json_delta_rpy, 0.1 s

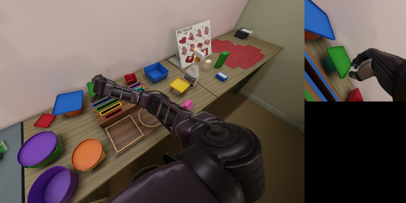R 675 -80 146, 38 -27 -88, 92 22 33, 15, tips 13 25 105, 20 52 105, 6 53 105, -8 34 55, -18 33 50. Base. Head -36 53. Camera 111 -45 627, 48 -35 -80, -59 -81 0

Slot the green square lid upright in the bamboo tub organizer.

{"arm": {"position": {"x": 6.1, "y": 5.2, "z": 0.0}, "rotation": {"roll": 3.8, "pitch": -0.5, "yaw": -2.7}}}
